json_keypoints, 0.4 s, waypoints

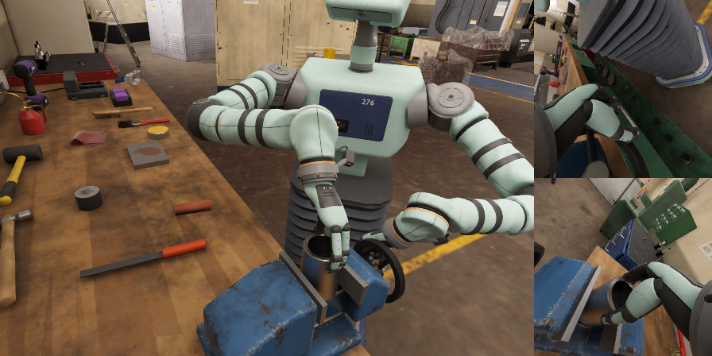R 567 1 1062, 6 -2 -100, 86 50 4, 58, tips 13 1 105, 19 71 106, 4 73 106. L 410 93 894, 33 -10 -94, 70 69 17, 5, tips 13 -15 105, 19 -33 48, 2 -32 55. Camera 980 6 1430, -83 -23 -50, -28 96 4
{"right": {"points": [559.6, 3.3, 1181.9, 533.7, -19.1, 1060.4, 601.0, 20.4, 1063.9], "thumb": [13.5, 1.3, 104.8], "index": [18.9, 71.2, 105.6], "middle": [4.3, 72.8, 105.8]}, "left": {"points": [370.5, 104.7, 1006.7, 418.9, 101.2, 896.3, 401.6, 84.1, 892.0], "thumb": [13.0, -14.8, 104.7], "index": [19.2, -32.5, 48.3], "middle": [1.7, -31.8, 55.5]}}

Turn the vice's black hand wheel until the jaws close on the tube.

{"right": {"points": [560.0, 3.0, 1183.2, 540.6, -15.7, 1062.1, 595.0, 16.0, 1064.8], "thumb": [15.5, 44.1, 96.9], "index": [17.1, 42.9, 99.3], "middle": [5.0, 54.8, 102.2]}, "left": {"points": [402.2, 134.8, 961.6, 453.2, 133.4, 851.9, 431.5, 112.1, 846.4], "thumb": [12.2, -15.3, 104.2], "index": [17.8, -39.9, 56.2], "middle": [6.9, -37.6, 52.6]}}
